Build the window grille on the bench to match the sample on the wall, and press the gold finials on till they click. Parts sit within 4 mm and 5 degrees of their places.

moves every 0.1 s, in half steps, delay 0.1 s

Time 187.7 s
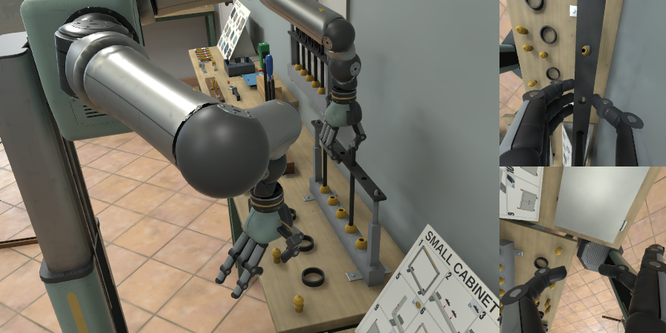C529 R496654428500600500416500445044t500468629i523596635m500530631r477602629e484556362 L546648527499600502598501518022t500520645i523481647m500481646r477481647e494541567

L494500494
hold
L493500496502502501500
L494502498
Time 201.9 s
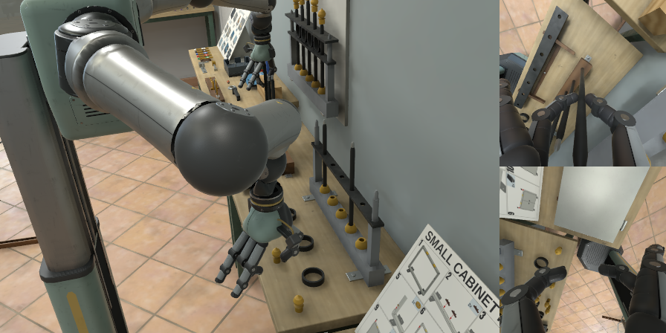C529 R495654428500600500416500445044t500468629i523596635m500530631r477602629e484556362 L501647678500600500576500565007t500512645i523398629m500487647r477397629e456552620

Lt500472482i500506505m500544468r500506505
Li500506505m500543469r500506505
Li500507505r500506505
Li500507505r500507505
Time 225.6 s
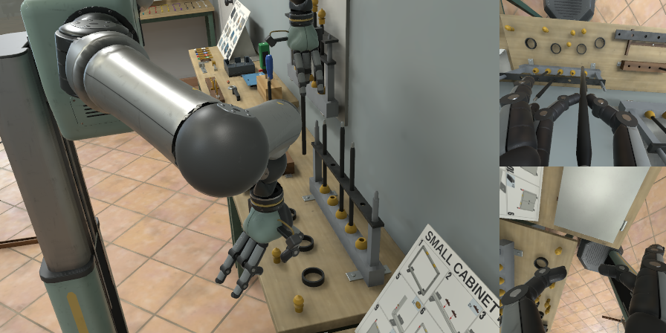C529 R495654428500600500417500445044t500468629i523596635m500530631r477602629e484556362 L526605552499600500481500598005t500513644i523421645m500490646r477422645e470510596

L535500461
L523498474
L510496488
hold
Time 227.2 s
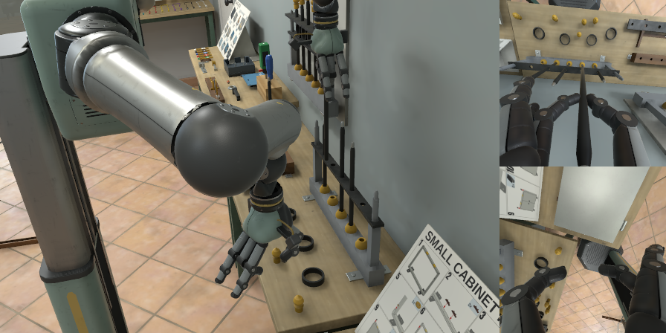C529 R495654428500600500416500445044t500468629i523596635m500530631r477602629e484556361 L539606543500600501481499598005t500513644i523421645m500490646r477422645e479511584

L513512504501500498500
L501514503
L495514503
L495512503
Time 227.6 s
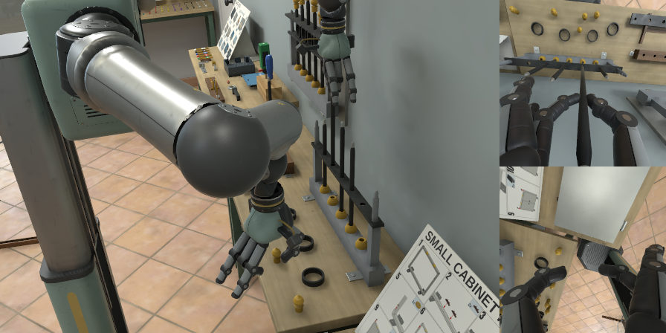C529 R496654428500600500417500445044t500468629i523596635m500530631r477602629e484556361 L543609543500600501481499598005t500513644i523421645m500490646r477422645e482513581

hold
L497500501
hold
hold
L496528501
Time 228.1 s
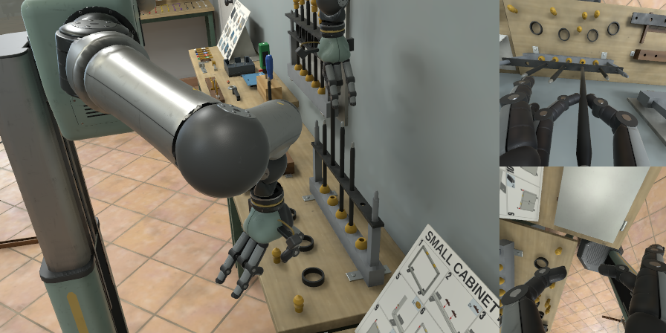C529 R496654428500600500416500445044t500468629i523596635m500530631r477602629e484556361 L543611543501600501481499598005t500513644i523421645m500490646r477422645e482514582

L495562503
L497586503e524550491
L499590502501500503500e524550484
L497574501e519542485
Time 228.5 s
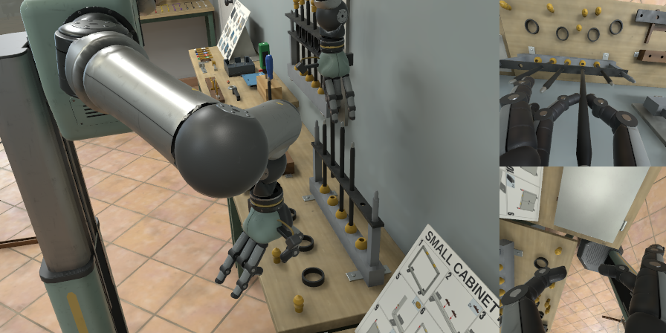C529 R495654428500600500416500445044t500468629i523596635m500530631r477602629e484556361 L542623543500600501481499598005t500513644i523421645m500490646r477422645e485521582

L496554501
L494534500
L493522502
L495510503
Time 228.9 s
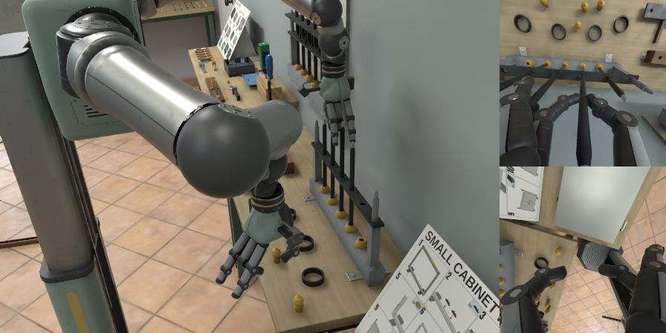C529 R496654428500600500417500445044t500468629i523596635m500530631r477602629e484556361 L543637543499600502481498598005t500513644i523421645m500490646r477422645e488529580

hold
hold
hold
L495504503
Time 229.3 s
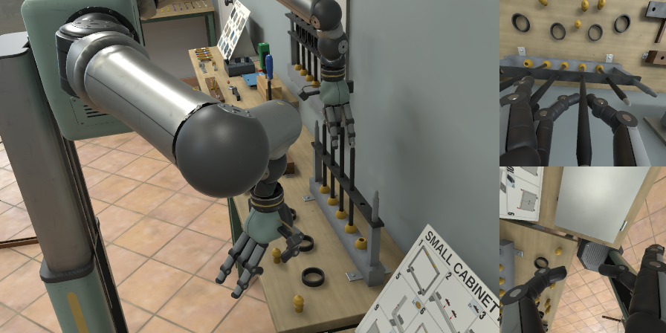C529 R496654428500600500416500445044t500468629i523596635m500530631r477602629e484556361 L542638543500600502481498598005t500513644i523421645m500490646r477422645e488530580

L495510503498500499500
L495512503
L495508503
L496510501
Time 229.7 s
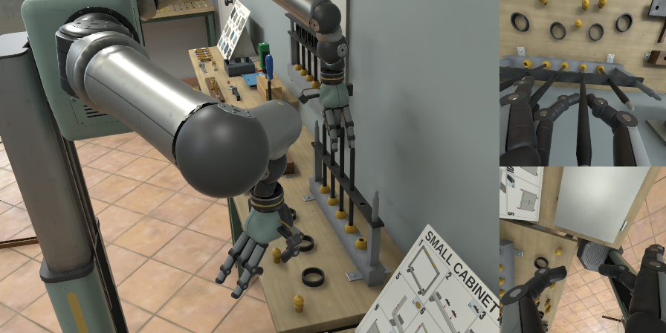C529 R496654428500600500416500445044t500468629i523596635m500530631r477602629e484556361 L542641544500600501481499598005t500513644i523421645m500490646r477422645e488531581

L496512501
hold
L497500501
hold
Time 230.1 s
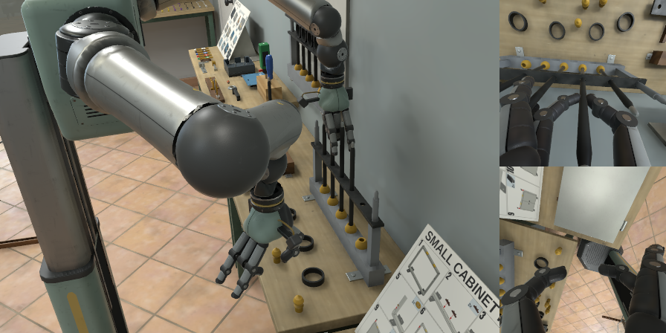C529 R496654428500600500417500445044t500468629i523596635m500530631r477602629e484556361 L542643543500600501481499598005t500513644i523421645m500490646r477422645e488533580

hold
L495514503
L495530503
L497536501
L497534501
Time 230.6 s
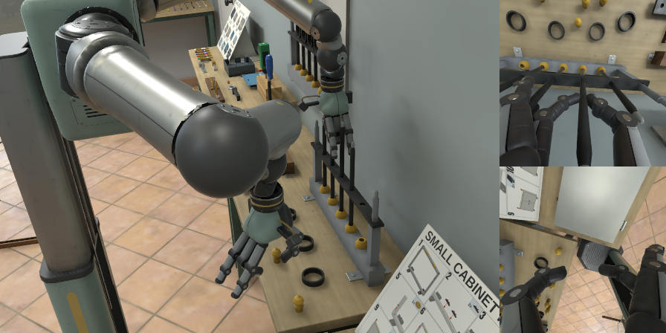C529 R495654428500600500416500445044t500468629i523596635m500530631r477602629e484556361 L542647543500600501481499598005t500513644i523421645m500490646r477422645e489535580

L496528501
L497520501
hold
L495500503
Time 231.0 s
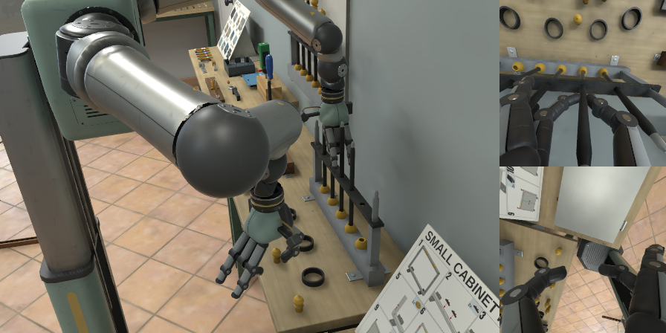C529 R496654428500600500417500445044t500468629i523596635m500530631r477602629e484556361 L542653543500600501481499598005t500513644i523421645m500490646r477422645e490540579

hold
hold
L497498501
hold
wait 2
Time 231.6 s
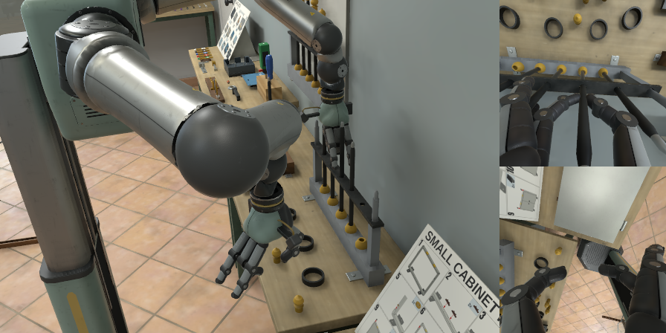C529 R496654428500600500417500445044t500468629i523596635m500530631r477602629e484556361 L542653543500600501481499598005t500513644i523421645m500490646r477422645e490540579

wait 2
L497496501
hold
Lt500473485m500540471
L497498501t500486494m500522489
Lt500501500m500501500
Lm500499500
hold
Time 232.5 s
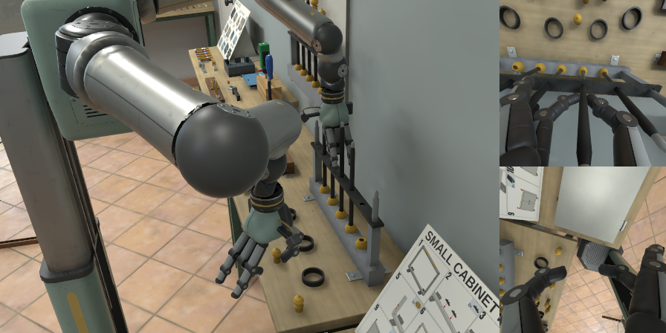C529 R495654428500600500417500445044t500468629i523596635m500530631r477602629e484556361 L542653543500600501481499598008t500514645i523421645m500489647r477422645e490540579

Lt500500499m500500499
Lt500501499m500500499
Lt500505499i500497499m500495499r500497499
Lt500510500i500487493m500490500r500488494
Lt500508501i500486492r500486492
Lt500505501i500489493m500494501r500486492
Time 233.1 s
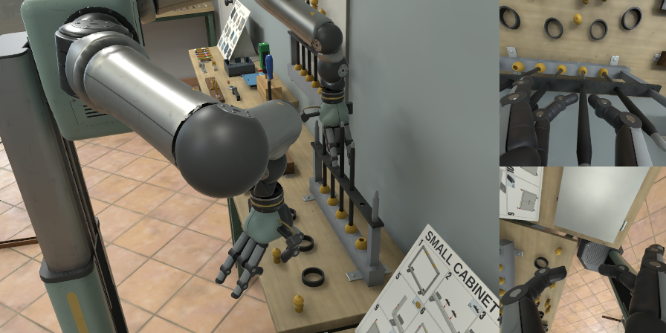C529 R495654428500600500416500445044t500468629i523596635m500530631r477602629e484556361 L542653543500600501481499598021t500521644i523413642m500482646r477416642e490540579

Lt500501501i500489491r500487491
Lr500489492
Li500493494r500493494
Lm500501500
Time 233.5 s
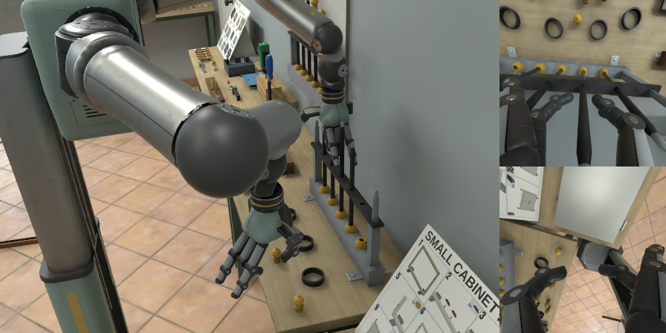C529 R495654428500600500416500445044t500468629i523596635m500530631r477602629e484556361 L542653543500600501481499598028t500523645i523405635m500478647r477402633e490540579

Li500494495
Li500494495r500497497
L495482503i500496496
L495456503i500497497
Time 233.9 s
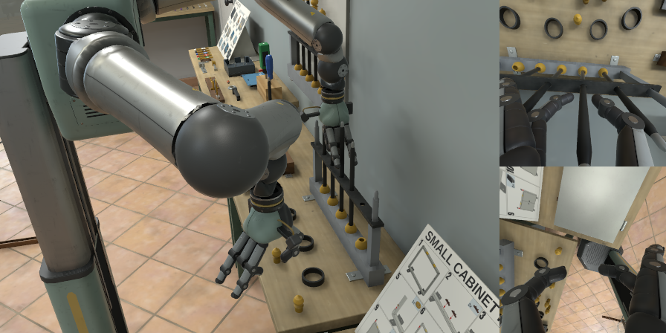C529 R495654428500600500416500445044t500468629i523596635m500530631r477602629e484556361 L542653543500600501481499598026t500523645i523400632m500479647r477401632e490540579

L497426501
L497404501i500499499
L492398512500504500500e482438511
L487402529500508500500e473434521
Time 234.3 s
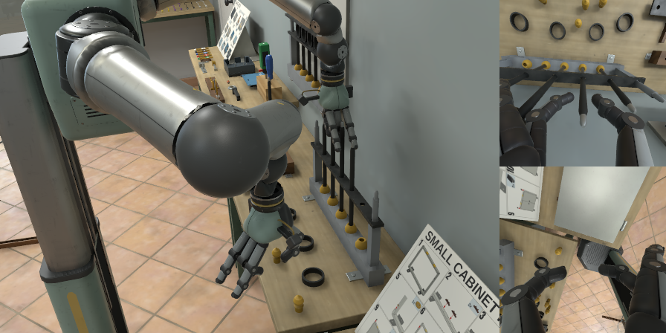C529 R496654428500600500417500445044t500468629i523596635m500530631r477602629e484556361 L542639543500600501481499598026t500523645i523397629m500479647r477400632e488531581

L480422557500512500500
L475446582500520500500
L470464597499524502500
L468472603499524502500
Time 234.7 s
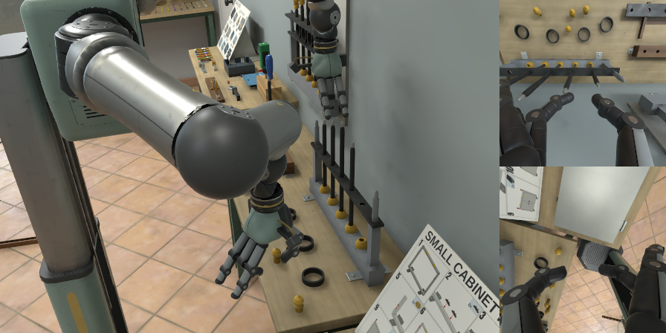C529 R495654428500600500417500445044t500468629i523596635m500530631r477602629e484556361 L539622554501600501491499600026t500523645i523398629m500479647r477400632e479519590

L469478601500524500500e452498561
L466486603502526501500e453506559
L466498603502526501500e456504549
L467508599500524500500e458516548
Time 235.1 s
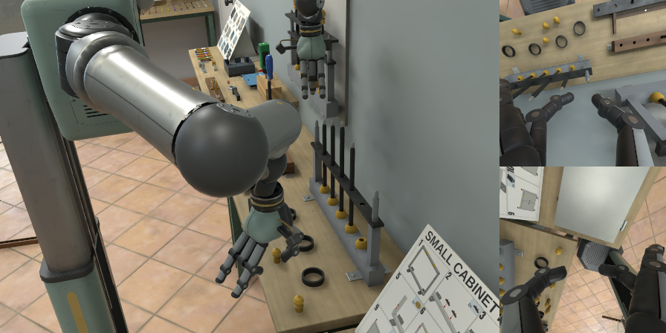C529 R495654428500600500416500445044t500468629i523596635m500530631r477602629e484556361 L532617577501600500511499599026t500523645i523398629m500479647r477400632e467518605

L467512599500524500500e459524546
L466516603502524501500e461520538
L468514603502526501500e462518534
L467514599500526500500e465528533
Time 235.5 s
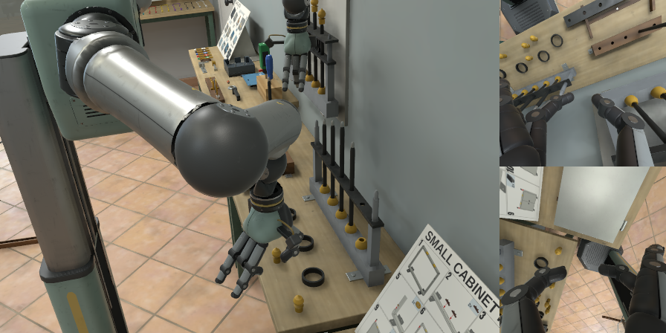C529 R495654428500600500416500445044t500468629i523596635m500530631r477602629e484556361 L525620599500600500529500596026t500523645i523398629m500479647r477400632e456521615

L465516600500524500500
L467516601502524501500
L469514599502526501500e477526520
L467516599500526500500
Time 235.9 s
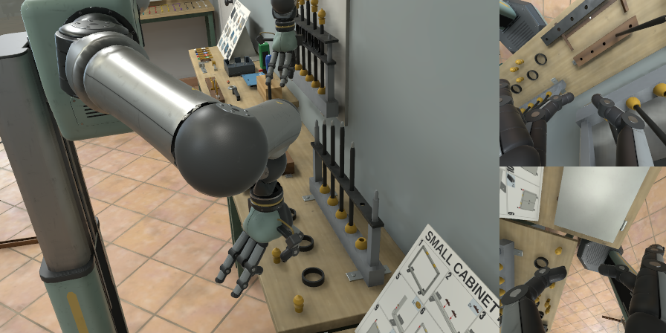C529 R495654428500600500417500445044t500468629i523596635m500530631r477602629e484556361 L518623621500600500547500588026t500523645i523398629m500479647r477400632e447526622

L467516601500524500500
L469514599502524501500e493524508
L467514599502526501500e496528507
L468514597502526501500e503526503
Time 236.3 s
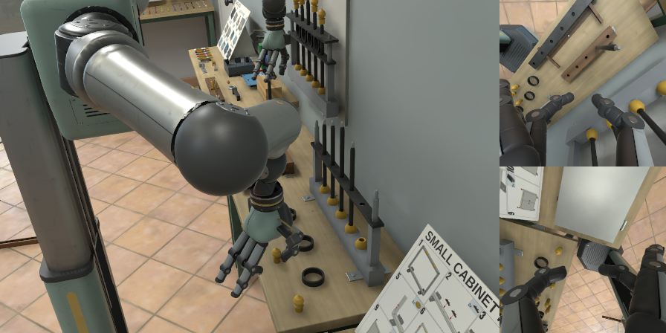C529 R495654428500600500416500445044t500468629i523596635m500530631r477602629e484556361 L511627644500600500563501578026t500523645i523398629m500479647r477400632e443532626

L472512583502522501500
L479508561501516498500
L488504532503508499500
L493500510502504501500
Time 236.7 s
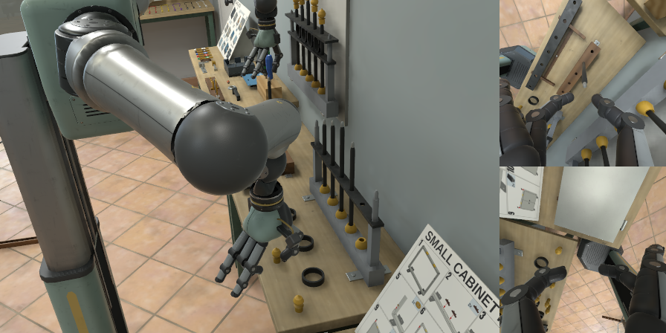C529 R495654429500600500416500445044t500468629i523596635m500530631r477602629e484556362 L505630662500600499575501566026t500523645i523398629m500479647r477400632e443536626

hold
hold
hold
hold
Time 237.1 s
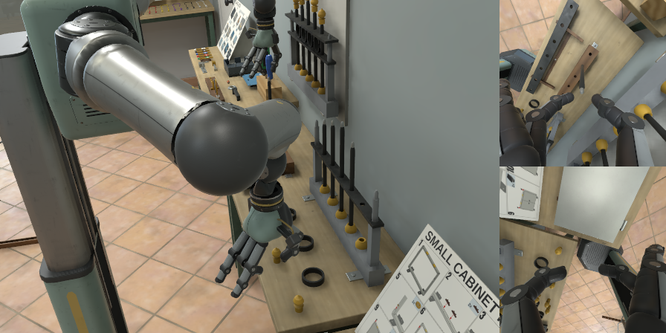C529 R495654428500600500417500445044t500468629i523596635m500530631r477602629e484556362 L504630664499600500576500565026t500523645i523398629m500479647r477400632e444536626

hold
L497496495
hold
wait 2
L497508497
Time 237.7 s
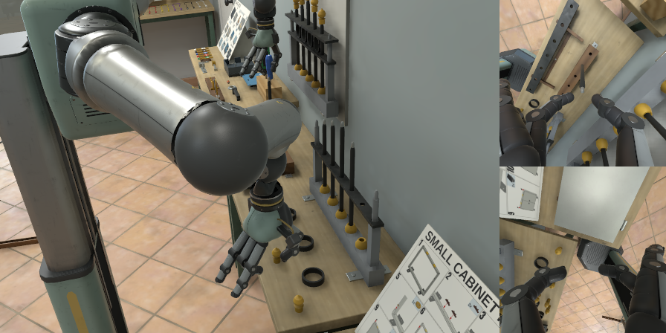C529 R495654428500600500416500445044t500468629i523596635m500530631r477602629e484556362 L504630663500600500576500565026t500523645i523398629m500479647r477400632e443536626

L495524494
L495550496e508534500
L496574499e512552502
L498590499e521560494
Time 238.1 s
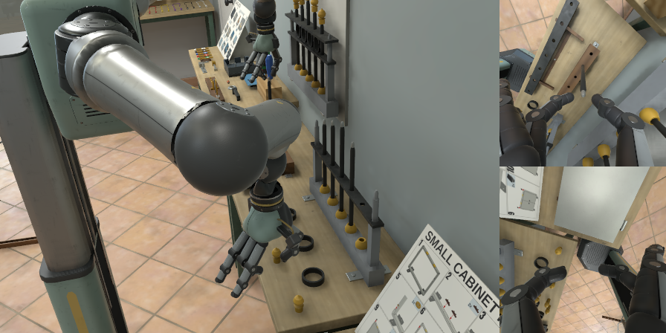C529 R495654428500600500416500445044t500468629i523596635m500530631r477602629e484556362 L504636663499600500576500565026t500523645i523398629m500479647r477400632e444539626

L499590497
L497570497
L497548497
L497524497
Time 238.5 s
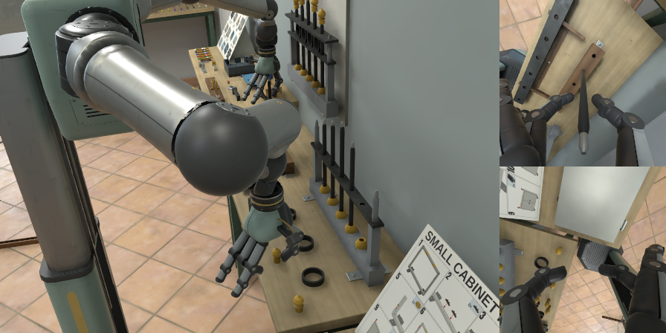C529 R496654428500600499417500445044t500468629i523596635m500530631r477602629e484556361 L504656663499600500576501565026t500523645i523398629m500479647r477400632e448552625

L496510499
hold
L499500497
hold
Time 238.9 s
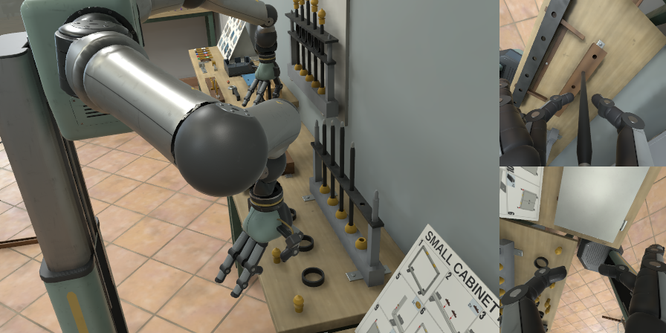C529 R495654428500600500416500445044t500468629i523596635m500530631r477602629e484556361 L504659663500600500576500565026t500523645i523398629m500479647r477400632e448553625

hold
Lt500498500m500502500r500497497
L498502499t500495500m500505500
Lt500495500
Lt500495500m500505500
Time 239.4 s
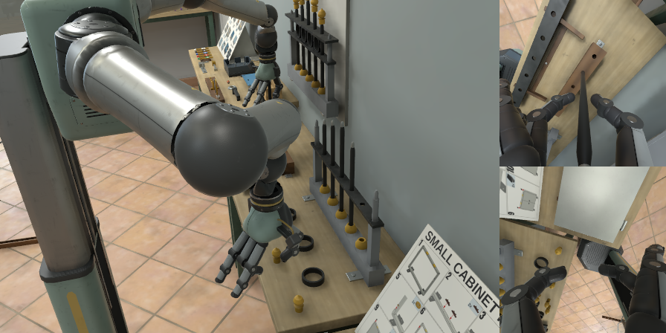C529 R495654428500600500416500445044t500468629i523596635m500530631r477602629e484557361 L504659663500600500576500565021t500521645i523398629m500481647r477400632e449553625

Lt500495500m500505500r500497497
Lt500495500m500505500
Lt500495500m500505500
Lt500495500m500505500
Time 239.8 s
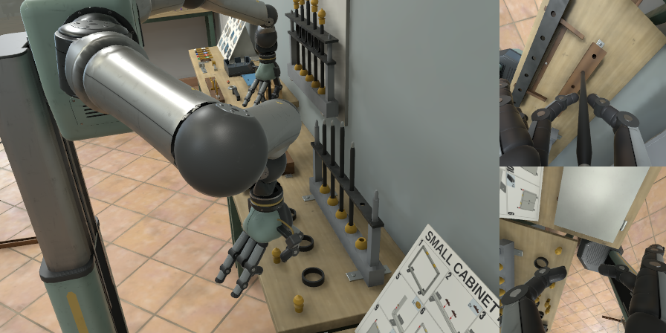C529 R495654428500600500416500445044t500468629i523596635m500530631r477602629e484557361 L504659663500600500576500565011t500516645i523398629m500487647r477401632e449553624

Lt500500499m500502500
Lt500488495i500502502m500517492r500498498
Lt500477488i500506505m500533480r500501501
Lt500469481m500542468r500504503
Li500506505m500541469r500506504
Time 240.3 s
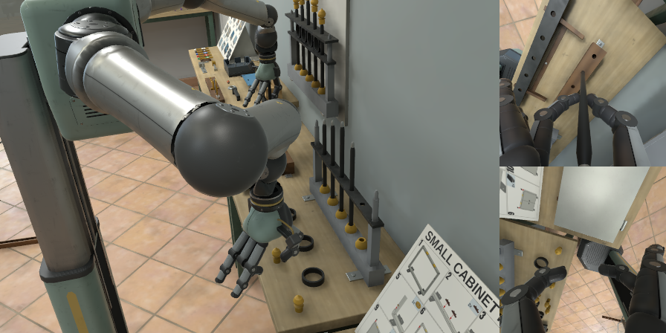C529 R495654428500600500416500445044t500468629i523596635m500530631r477602629e484557361 L504659663500600500576500565005t500513645i523401632m500490646r477402634e449553624

Lt500470482i500506505m500542469r500506505
Li500507505r500507504
Li500507505r500507504
Li500507504r500507504
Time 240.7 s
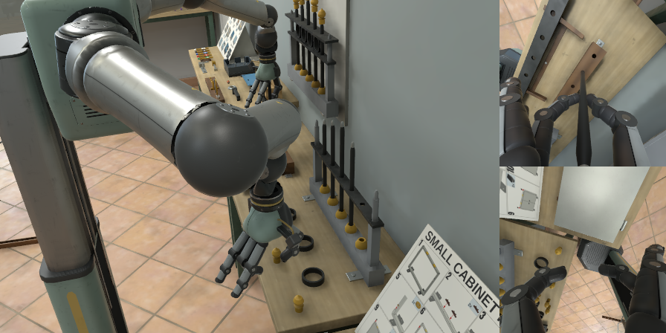C529 R495654428500600500416500445044t500468629i523596635m500530631r477602629e484557361 L504659663500600500576500565004t500512644i523408638m500490646r477410639e448553625

Li500507504r500507504
Li500506504r500507504
Li500506503r500506503
L496498499
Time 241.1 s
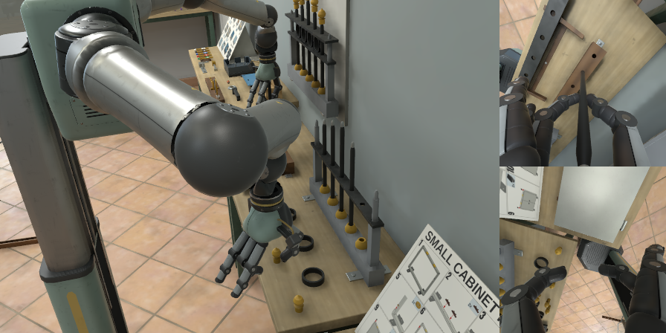C529 R495654428500600500416500445044t500468629i523596635m500530631r477602629e484556361 L504659663500600500576500565004t500512644i523415642m500490646r477418643e448553625

L496488499i500502501r500503501
L496472499t500473484i500503501m500539472r500503501
L497450497500498500500t500472483i500503501m500540471
L495430496t500471482i500503501m500542469r500501500
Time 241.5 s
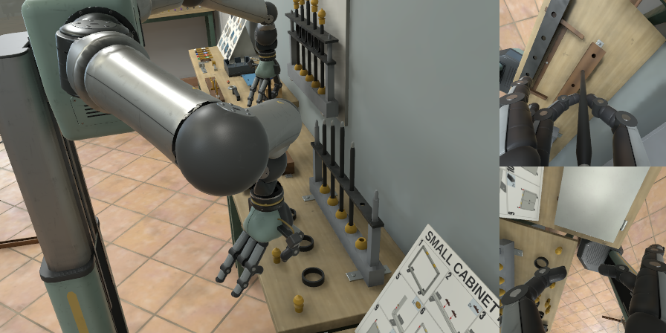C529 R496654429500600499417500445044t500468629i523596635m500530631r477602629e484557361 L504656663500600500576500565005t500513644i523420644m500490646r477422645e448552625

L497406495i500502501
L496390492
L489390480500496500500
L482396463500490500500
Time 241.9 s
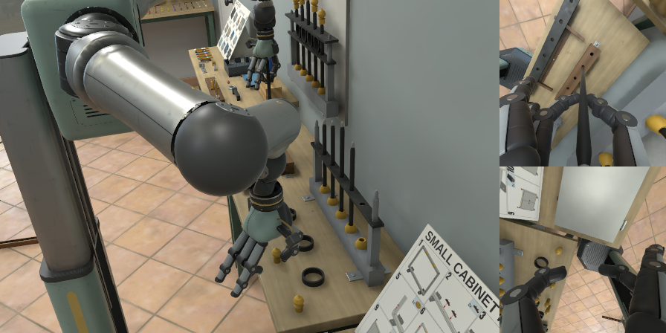C529 R495654428500600499416500445044t500468629i523596635m500530631r477602629e484556361 L504636662500600500575500566004t500513644i523422645m500490646r477423645e442543627

L476410442499484502500
L475422425499480502500e458464508
L487444408500478500500e474464502
L501466396500478500500e492472498
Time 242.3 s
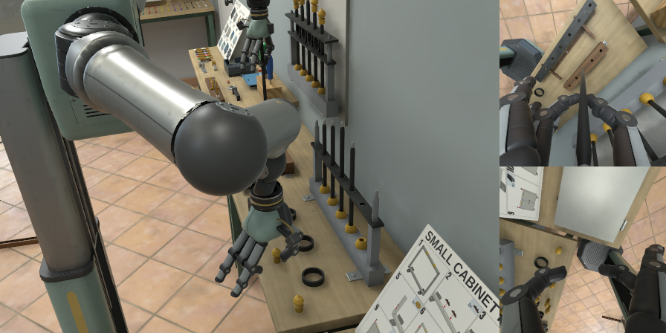C529 R495654429500600499416500445044t500468629i523596635m500530631r477602629e484557361 L500618649500600501566499575004t500513644i523423645m500490646r477423645e431535630

L513482389499480502500e513482493
L522492388497480501500e528486490
L524496388497480501500e536476484
L522494388498480499500e542470479
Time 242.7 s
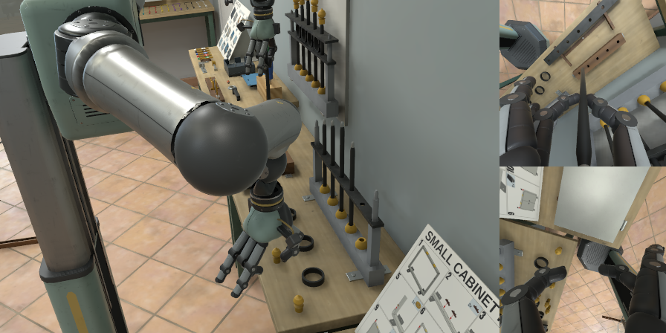C529 R496654428500600500416500445044t500468629i523596635m500530631r477602629e484556362 L503615625500600501553499585004t500513644i523423645m500490646r477423645e431531629

L520494387498480499500
L518494388498482499500
L520494389498482499500e558476468
L521494391498480499500e560466460
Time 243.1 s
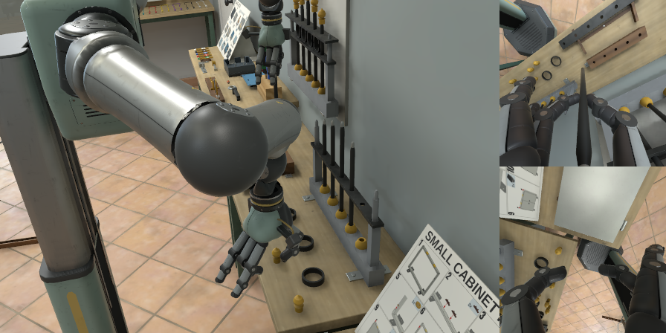C529 R495654428500600500417500445044t500468629i523596635m500530631r477602629e484556362 L509614601500600501541499591004t500513644i523423645m500490646r477423645e440526625

L522494389498480499500e564472457
L521494391498480499500
L522494389498480499500
L521494391500480500500
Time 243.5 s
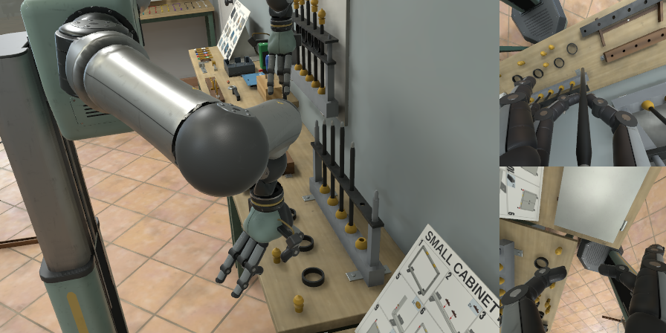C529 R496654428500600500416500445044t500468629i523596635m500530631r477602629e484556362 L514613577500600500526500597004t500513644i523423645m500490646r477423645e453520617

L520494393500480500500e566478435
L520494393498482499500e560470427
L520494393498482499500e558482426
L519494393498480499500e558496426
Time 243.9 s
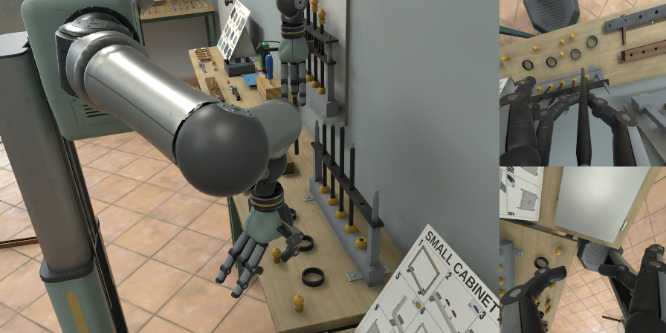C529 R496654428500600500417500445044t500468629i523596635m500530631r477602629e484556362 L520613553500600501512499599004t500513644i523423645m500490646r477423645e468516603

L519494393498480499500e555502423
L520494393498480499500e553506418
L520494393498480499500e549508415
L520494395500482500500e542504411
